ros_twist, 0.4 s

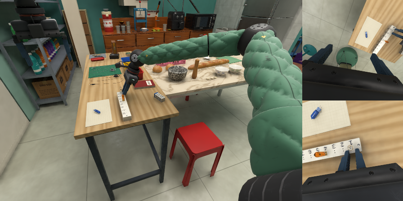R 817 -247 840, 8 44 -90, 98 -18 0, 16. L 736 28 1098, 0 0 -100, 0 -100 0, 110. Camera 140 -45 1259, 71 -40 -57, -49 -87 0

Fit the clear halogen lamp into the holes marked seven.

right_twist: {linear: {x: 0.001, y: 0.002, z: 0.000}, angular: {x: 0.00, y: 0.01, z: -0.01}}
right_gripper: {position: 0.010}
left_twist: {linear: {x: 0.000, y: 0.000, z: 0.000}, angular: {x: 0.00, y: 0.00, z: 0.00}}
left_gripper: {position: 0.110}
